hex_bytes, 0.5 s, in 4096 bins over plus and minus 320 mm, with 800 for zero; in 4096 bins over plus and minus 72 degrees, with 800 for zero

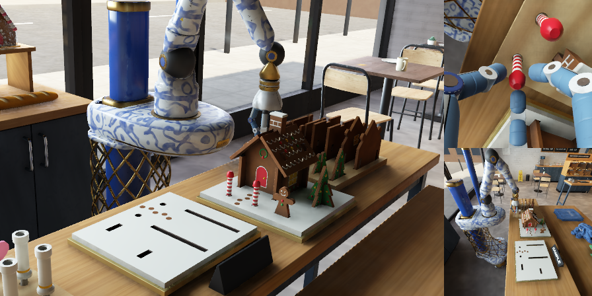R 156 491 1518, 0 100 1, 75 1 -66, 27, tips 0 -22 146, 18 11 146, -18 11 146. Base. Camera 573, 2 33 94, 100 -6 0

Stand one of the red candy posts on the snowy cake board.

80180385C800800800E7080082A8057E37EF80981D7EF809800800800
